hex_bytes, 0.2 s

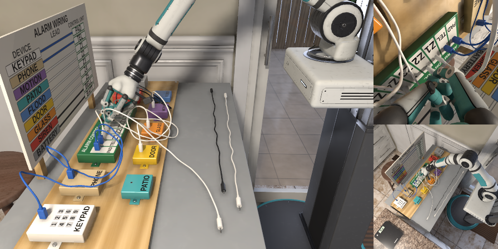R -259 451 846, -53 74 -41, -83 -54 10, 17, tips 0 32 88, 5 -4 142, -5 -9 126, -5 5 142, 18 4 103. Base. Camera 1377, -1 49 87, 100 1 0

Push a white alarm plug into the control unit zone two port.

7F5804805800800800DC0800800800800800800800800800800800800800800800800800800
